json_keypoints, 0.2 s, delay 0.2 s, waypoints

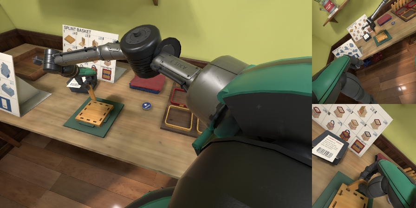R 662 -175 141, 1 -1 -100, 51 -86 2, 3, tips 15 37 124, 24 55 125, 7 55 125, -10 43 56, -22 42 51. L 361 457 487, 0 1 -100, -66 75 1, 96, tips 15 12 123, 21 -106 124, 4 -106 125, -13 -107 122, -28 -104 102. Base. Head -44 45. Camera 85 -56 566, 47 -49 -73, -69 -72 4
{"right": {"points": [660.0, -173.8, 261.0, 655.9, -165.3, 140.8, 667.5, -185.0, 141.2], "thumb": [15.4, 37.3, 123.9], "index": [24.4, 55.2, 125.2], "middle": [6.6, 55.1, 125.1], "ring": [-10.1, 43.1, 55.7], "little": [-21.8, 41.7, 50.9]}, "left": {"points": [361.4, 455.6, 607.1, 323.0, 500.5, 487.7, 399.3, 413.2, 486.6], "thumb": [15.0, 12.0, 123.1], "index": [21.1, -105.7, 124.2], "middle": [4.0, -106.2, 125.3], "ring": [-12.5, -106.9, 121.5], "little": [-28.1, -104.4, 102.2]}, "base": [0.0, 0.0, 0.000], "head": [-0.765, 0.778]}

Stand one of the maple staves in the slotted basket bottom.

{"right": {"points": [660.5, -173.5, 255.4, 654.8, -164.4, 135.4, 665.4, -182.4, 135.4], "thumb": [16.3, 53.4, 117.9], "index": [22.3, 46.9, 122.1], "middle": [5.7, 46.4, 120.9], "ring": [-10.2, 43.4, 55.5], "little": [-21.3, 41.2, 51.8]}, "left": {"points": [361.2, 455.9, 607.1, 322.7, 500.4, 487.5, 399.5, 413.4, 486.7]}}
